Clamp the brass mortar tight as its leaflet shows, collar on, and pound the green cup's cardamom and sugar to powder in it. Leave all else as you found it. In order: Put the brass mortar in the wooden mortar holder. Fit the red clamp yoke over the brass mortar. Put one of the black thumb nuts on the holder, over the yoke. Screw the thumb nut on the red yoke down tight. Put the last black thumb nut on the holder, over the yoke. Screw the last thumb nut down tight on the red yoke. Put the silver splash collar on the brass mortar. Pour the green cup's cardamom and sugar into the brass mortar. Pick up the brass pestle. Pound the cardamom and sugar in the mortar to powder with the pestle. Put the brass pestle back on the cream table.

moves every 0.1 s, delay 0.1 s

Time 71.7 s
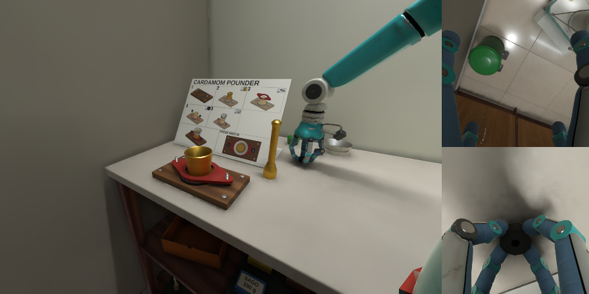C523 R567562377500600500404500528026t500481622i519500622m500520623r481500622e601463332 L395488229500600500576500565126t500573623i573500623m500427623r427500623e377461163 E460523

R500466500r522500488
R501454500
R500446499
R498443499500499500500
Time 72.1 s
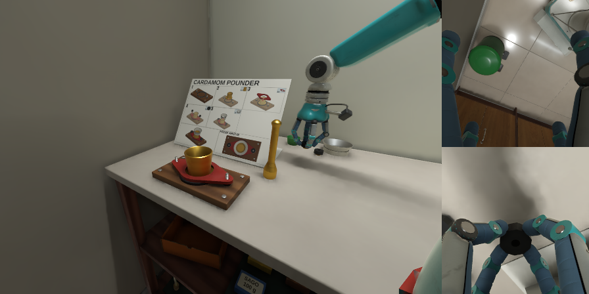C523 R567546377500600500404500528026t500481622i519500623m500520623r481500622e605458327 L395488229500600500576500565126t500573623i573500623m500427623r427500623e377461163 E460523

R492443496500494500500
R484446491499487500500
R473455484499478500500
R463466479500470500500
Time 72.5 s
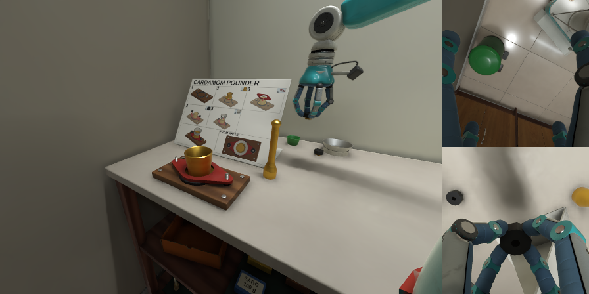C523 R564524375500600500402500518026t500481622i519500623m500520623r481500622e610453322 L395488229500600500576500565126t500573623i573500623m500427623r427500623e377461163 E460523

R457478476500465500500
R454486474500463500500
R454490474499463500500e481494514
R454491474499463501500e477493515
